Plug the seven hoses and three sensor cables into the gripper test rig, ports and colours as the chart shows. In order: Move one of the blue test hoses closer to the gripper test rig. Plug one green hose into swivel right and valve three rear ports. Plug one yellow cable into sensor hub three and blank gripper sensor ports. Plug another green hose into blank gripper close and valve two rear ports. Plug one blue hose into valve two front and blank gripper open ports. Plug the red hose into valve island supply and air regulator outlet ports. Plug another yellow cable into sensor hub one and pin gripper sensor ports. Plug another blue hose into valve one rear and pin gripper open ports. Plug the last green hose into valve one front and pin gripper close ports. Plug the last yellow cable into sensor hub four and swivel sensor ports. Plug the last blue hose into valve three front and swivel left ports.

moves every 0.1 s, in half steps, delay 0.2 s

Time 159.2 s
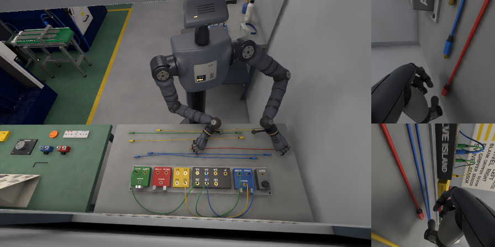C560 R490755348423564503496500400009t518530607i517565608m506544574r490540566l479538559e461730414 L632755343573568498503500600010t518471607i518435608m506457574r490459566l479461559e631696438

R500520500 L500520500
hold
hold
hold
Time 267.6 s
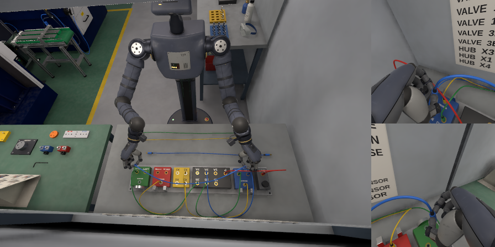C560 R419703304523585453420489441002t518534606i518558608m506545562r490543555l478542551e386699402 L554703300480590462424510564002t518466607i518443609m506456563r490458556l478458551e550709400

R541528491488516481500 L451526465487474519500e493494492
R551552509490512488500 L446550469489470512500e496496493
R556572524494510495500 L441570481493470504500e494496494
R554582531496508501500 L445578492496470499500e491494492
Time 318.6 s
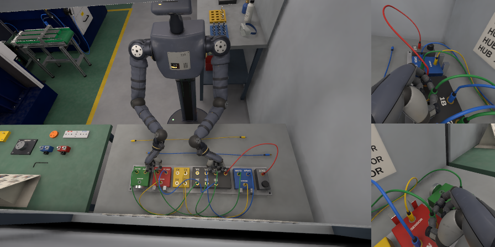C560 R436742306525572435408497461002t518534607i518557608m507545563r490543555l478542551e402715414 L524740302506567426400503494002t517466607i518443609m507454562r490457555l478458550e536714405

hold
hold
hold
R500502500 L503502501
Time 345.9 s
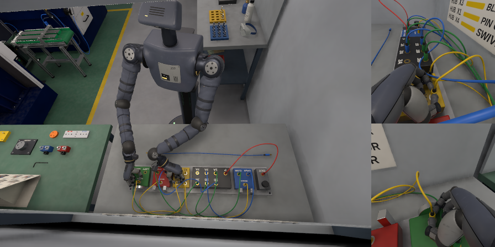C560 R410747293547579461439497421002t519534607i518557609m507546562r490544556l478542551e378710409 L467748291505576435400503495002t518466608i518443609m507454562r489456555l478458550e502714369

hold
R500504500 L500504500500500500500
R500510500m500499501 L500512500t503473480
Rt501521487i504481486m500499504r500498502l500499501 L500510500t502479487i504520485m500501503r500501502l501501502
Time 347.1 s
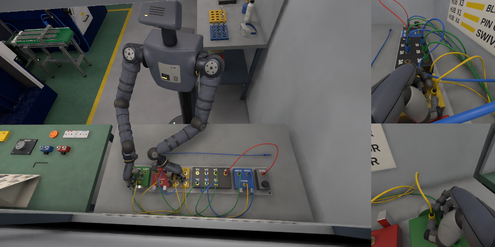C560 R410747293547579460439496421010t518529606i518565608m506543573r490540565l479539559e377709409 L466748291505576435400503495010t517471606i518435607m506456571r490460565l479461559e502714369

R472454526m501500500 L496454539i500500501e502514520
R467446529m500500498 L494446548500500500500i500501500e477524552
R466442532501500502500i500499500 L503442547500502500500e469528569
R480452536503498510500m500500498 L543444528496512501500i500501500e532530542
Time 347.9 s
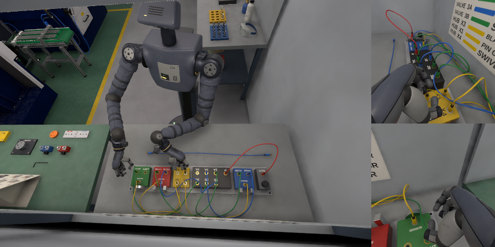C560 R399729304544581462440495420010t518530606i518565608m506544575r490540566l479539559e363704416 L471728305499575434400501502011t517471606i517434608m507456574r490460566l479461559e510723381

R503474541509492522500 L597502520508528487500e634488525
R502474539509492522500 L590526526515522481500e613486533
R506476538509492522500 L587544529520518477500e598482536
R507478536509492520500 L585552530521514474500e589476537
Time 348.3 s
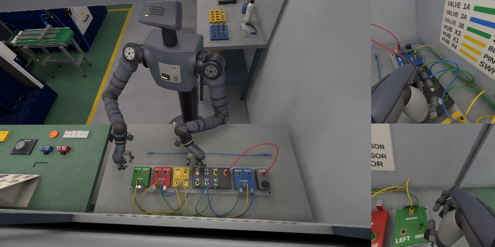C560 R401723314530591471447490416010t518530606i518565608m506544575r490540566l479539559e359700417 L497723307484576437405505530010t517471606i518435608m507456574r490460566l479461559e540723386

R507480536509492520500 L581554529521514474500
R509482535511492522500 L579554530521514474500
R511486534509492522500 L579554531521514474500
R516492531509492520500 L579554531523514474500e571454526
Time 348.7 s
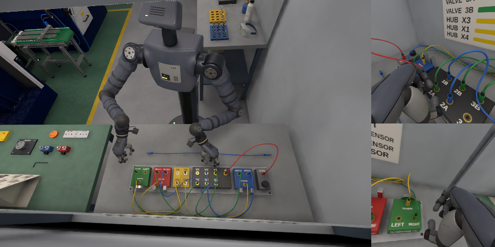C560 R402718322516596478454487412010t518530606i518565608m506544575r490540566l479539559e357697416 L516734314492587451412516544010t517471606i518435608m507456574r490460566l479461559e561717394

R519498527509492522500 L579552530521516474500e567450520
R522504524509492522500 L574544527519518475500e562448518
R524510522509492520500 L565534527519520475500e556446511
R526514521509492520500 L557520526520522477500
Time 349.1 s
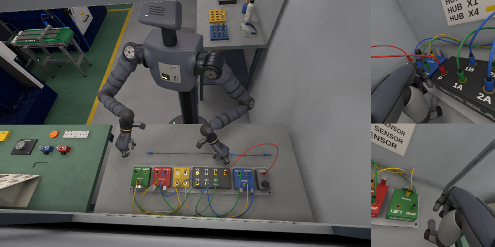C560 R404716329502599484461486409010t518530606i518565608m506544575r490540566l479539559e357695413 L532745320503594465420524555010t517471606i518435608m507456574r490460566l479461559e577708400

R526518521509492522500 L552508523518524477500
R527518519509492522500e519498473 L547500523517526480500
R526520517509492522500 L543498522517526480500
R524526515509492520500 L543496522515526481500
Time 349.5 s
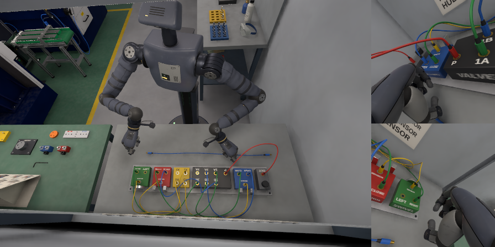C560 R409719335484598491470487406010t518530606i518565608m506544575r490540566l479539559e360695408 L548752327518596478438528573010t517471606i518435608m507456574r490460566l479461559e588695402

R521530512509492520500 L545496521515526481500
R516534512509494522500 L548496518517526480500
R516536510509492522500 L555496516518524477500
R513540506509492520500 L566498510518522477500
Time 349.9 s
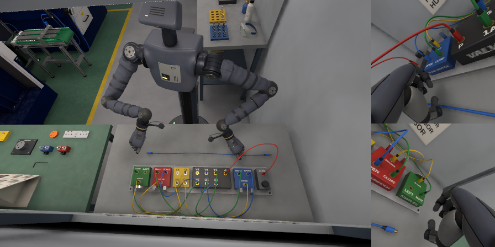C560 R414724338469595496478489403010t518530606i518565608m506544575r490540566l479539559e365696404 L558751332529595485458526587010t517471606i518435608m507456574r490460566l479461559e597677400

R510542505509492520500 L577498505518520477500
R508546504509492520500 L586498500519520475500
R505548503507492523500e519504488 L594498497519518473500e476412436
R506548505507492523500 L597498496519516473500e475438453
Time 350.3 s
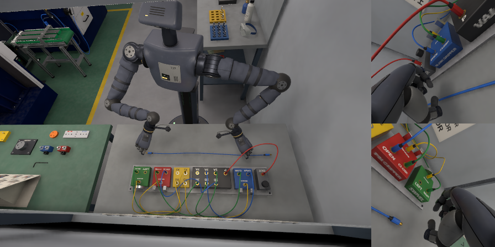C560 R416733340454589500485492401010t518530606i518565608m506544575r490540566l479539559e370698401 L574750335542590491479519596010t517471606i518435608m507456574r490460566l479461559e599654388

R506546505509492520500 L599498496519518473500
R508546504509492520500 L600498498519518473500
R505544503508494518500 L592498498515516476500
R503528503504496511500 L554498498510510486500
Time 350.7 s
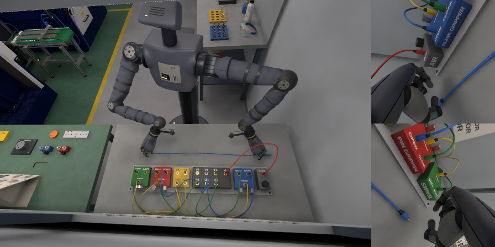C560 R417743341439579502492497400010t518530606i518565608m506544575r490540566l479539559e375699398 L596750335559581496496508600010t517471606i518435608m507456574r490460566l479461559e594638376

R501510502501498504500 L516498499
hold
hold
R498524501 L498526501499496498500
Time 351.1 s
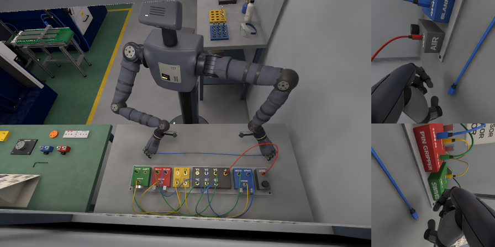C560 R417749341432573503496500400010t518530606i518565608m506544575r490540566l479539559e379701397 L609749334568574498504500600010t517471606i518435608m507456574r490460566l479461559e592635374

R498548501 L498550501499492498500
R501550502 L501550502500492500500
R501538502e508508504 L502538499498496501500
R498528501 L500528500
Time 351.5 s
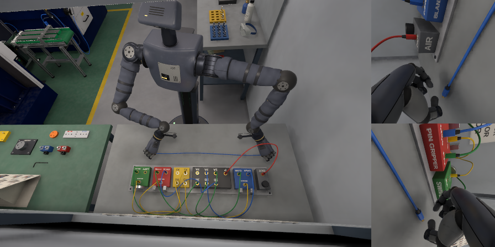C560 R417754341432573503496500400010t518530606i518565608m506544575r490540566l479539559e379703399 L608755334568573500501500600010t517471606i518435608m507456574r490460566l479461559e596643379

R497520499 L498518501
L498508501
L500502500500500500500
hold
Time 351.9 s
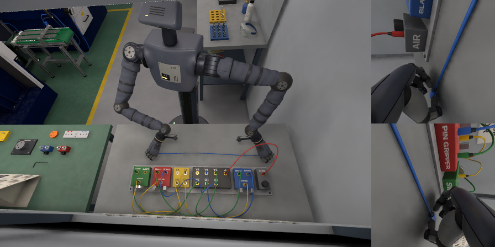C560 R417761342432573503496500400010t518530606i518565608m506544575r490540566l479539559e381705400 L609761335568573501499500600010t517471606i518435608m507456574r490460566l479461559e600654389

Rt500504500i500496500 Lt500497500i500504500
Rt500505500i501495500 Lt500496500
Ri501495500 Li500505500
Ri501495500 Lt500497500i500505500
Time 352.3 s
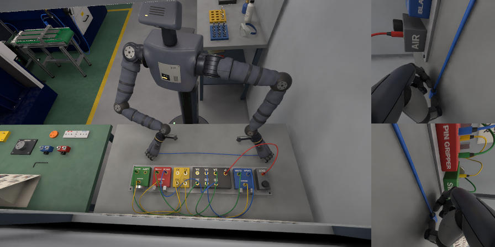C560 R417761341432573503496500400009t517530606i518564608m506544574r490540566l479539559e381705400 L609761334568573501499500600009t517470606i518436608m507456574r490460566l479461559e600655389

Ri500495500
Rt500497500i500499500 Lt500498500i500505500
Rt501505497i501494496m500500498r500500498l500500499 Lt501499498i501503498
Rt502513492i503488492m500500497r500500497l501500497 Lt502491494i502510494m500500498r500500498l500500498
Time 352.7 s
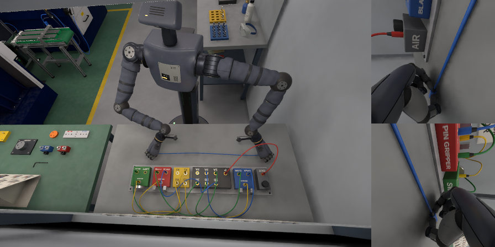C560 R417761341432573503496500400002t517534607i518559608m506544574r490540566l479539559e381705400 L609761334568573501499500600003t517466606i518441608m507456574r490460566l479461559e600655389

Rt502519489i503484489m500500497 Lt502484490i503515489m500500497r500500497
Rt502515491i502486491m500500497r500500497 Lt501487493i502512493m500500497l501500497
Rt502516491i500484490m500500497r500500497l501501497 Lt500492496i501508496m500500497r500500497
R500504500m500500497 L498504501t501492496m500500497r500500497l501499497
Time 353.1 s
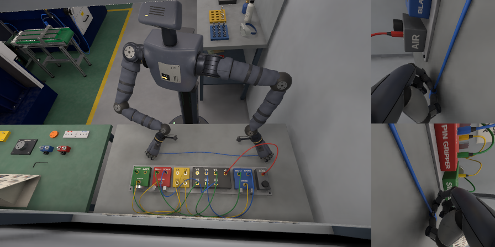C560 R417761341432573502496499400001t518535605i521558607m506544571r490540563l479539557e381704400 L609761335568573501499500600002t518466605i519442607m507456572r490460564l479461558e600655389

R499504498t502512493i502487493m500500497r500500497 L498506501t501490495i500510494m500500497
Rt502513492i502487492m500500497r500500497l500500498 Lt502488494i503512493m500500497r500500497l500500498
Rt502515491i503486491m500500497l500500498 Lt502486492i503514491m500500497r500499497l500500498
R500504500t502517490i504484489m500500497r500501498 L498506501t502484491i501515490m500500497l500500498
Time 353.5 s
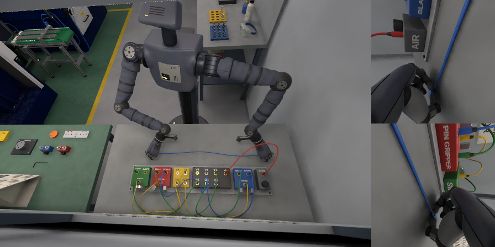C560 R417761342432573502496499400001t518535606i518558607m506544568r490540560l479540554e381705400 L609761335568573501499500600002t518466606i519442607m507456568r490460561l479460555e600655390

Rm500500497r500501498l500501499 Lt502483490m500500497r500499498l500499498
Rt502519489i504481489m500501498l500501499 Li501516490m500500497r500499498
Rm500501498r499501499 Lm500499498l500499499
L499502498500500500500
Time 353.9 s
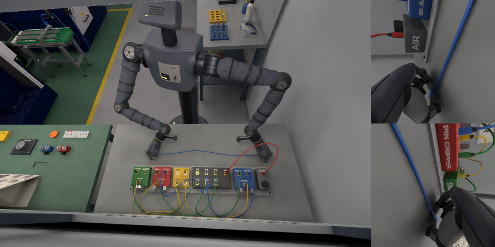C560 R417761342432573503496499400001t518535606i518558607m506544564r491541557l479540552e381705400 L608761334568573500499501600001t517466606i519442607m507456564r490459558l479460552e600655390

Rr499501499l500501499 Li503517489r500499499l500499499
hold
hold
Rr500502499 L500502500
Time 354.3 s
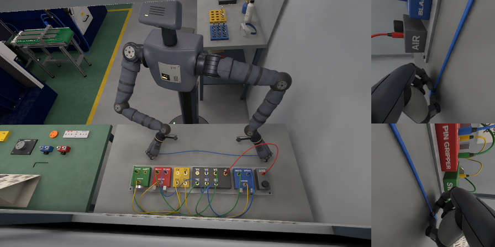C560 R417761342432573502496499400002t518535606i518558608m506545562r490541556l478541551e381705400 L608761334568573500499501600002t517465606i519443607m507455563r490458557l478459551e600655390

hold
Lt501491495i501509495
L503502501502500499500t500500499i500501500
Lt500502500i500499500
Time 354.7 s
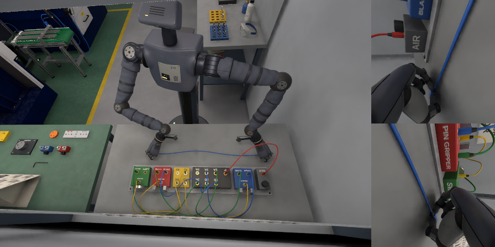C560 R417761342432573502496499400002t518535606i518558608m506545562r490543556l478542551e381705400 L608761334568573500499501600002t517466606i519443607m507455563r490458556l478458551e600655390

Lt500503500i500497500
Lt500504500i500496500
L502502499t500504500i500495500
Lt500502500
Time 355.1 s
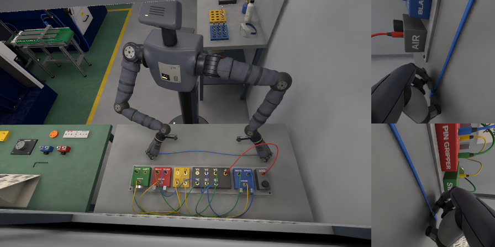C560 R417761342432573502496499400002t518535606i518558608m506545562r490543556l478542551e381705400 L609761335568573501499500600005t517468606i519441607m507455563r490458556l478458551e600655389

Li499496501
L499502498
L499504498i499497502
Lt500496501i499502502m500501511r500502510l501503509
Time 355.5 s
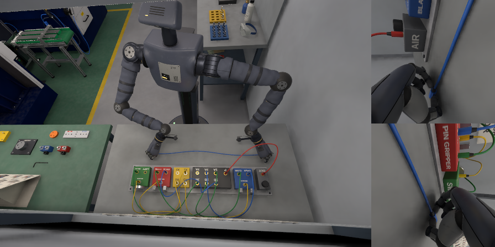C560 R417761342432573502496499400002t518535606i518558608m506545562r490543556l478542551e381705400 L609762335568573501499500600009t517471606i519437606m507455563r490458556l478458551e600655389

Li500503502
hold
Lt501497500i500504501
Lt501497500i500504501
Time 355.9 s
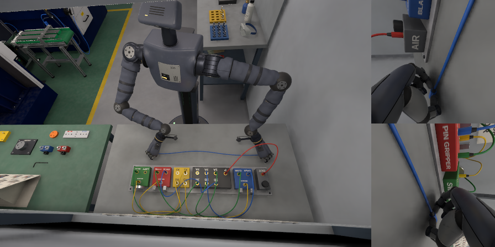C560 R417761342432573502496499400002t518535606i518558608m506545562r490543556l478542551e381705400 L608761334568573500499500600005t517468607i518439607m507456572r490460565l479461559e600655390

Li500504501
Lt501499498i501503498
Lt502491494i502509494m500500498r500500497l500499498
Lt502484490i503515490m500500497l501500497
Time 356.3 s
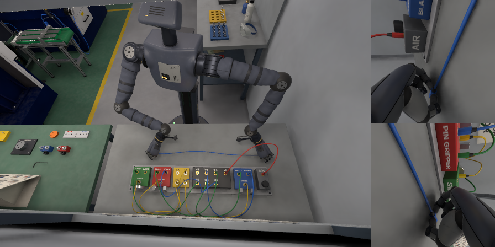C560 R417761342432573502496499400002t518535606i518558608m506545562r490543556l478542551e381705400 L608761334568573500499501600002t517466607i518442608m507456574r490460566l479461560e600655390

Lt502482490i503516490
Lt502481490i503518490m500500497r500500497l501500497
L499506503m500500497
L501508502i503518489m500500497r500500497l500500497
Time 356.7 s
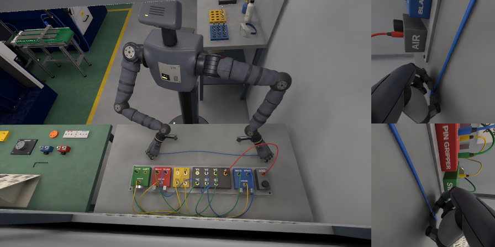C560 R417761342432573502496499400002t518535606i518558608m506545562r490543556l478542551e381705400 L609761334568573500499501600001t517465606i519442607m507456571r490460563l479461557e600655390

Lt503481489m500500497r500500497l500500498
hold
Lm500500497r500499497l500499498
hold
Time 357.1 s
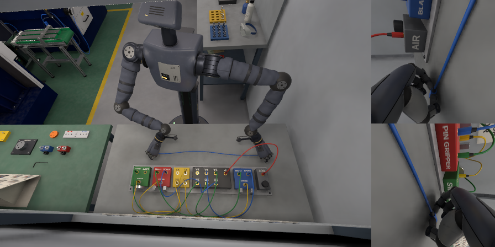C560 R417761342432573502496499400002t518535606i518558608m506545562r490543556l478542551e381705400 L609761334568573500499501600001t517465606i519442607m507456567r491460560l479461554e600655390

R500492500 L501494502m500500497
R502470499 L499474503m500499498r499499499l500499499
R491450497499502496500t502518489i504483488 L481458500500498500500t503483490i504517489m500499498r499499499l500499499
R470444499496504493500t502513493i503487492 L448456502497496503500t502486492i503514491
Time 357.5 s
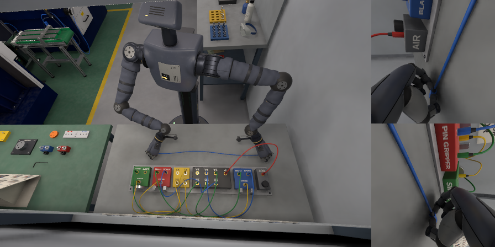C560 R417761342432573503496500400002t518534606i518558608m506545562r490543556l478542551e381705400 L608761335568573501499500600001t517465606i519442608m507456565r491459557l479460552e600654389

R452446501493508490500t501509495i502491494m500501499 L419464503496496508500i503513492r500499499l500499499
R441450500491510486500e440472521 L402476502495494510500i503514491
R436450497491510484500e435468527 L396484502495494510500i503513492r500499499
R436452497491510484500t501509496m500500501e438470535 L398486501493494511500i503514491r500499499
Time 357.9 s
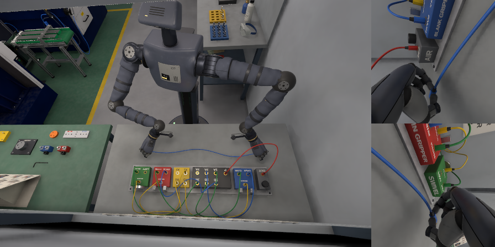C560 R410748341437578502492496400002t518534606i518557608m506545562r490543556l478542551e373701401 L595752334565576500496503600002t517466606i518442608m507455563r490458556l478459551e597644381

R439450499488510483500e443472539 L396484497492492513500t502484491i503516490
R441444498485512480500e448470540 L395480494490492516500t503482489i504517488
R449442497486514477500e453470536 L397476487489492518500t502483490i503516489
R456440495485516473500 L403474478488490521500t502485491i502515490
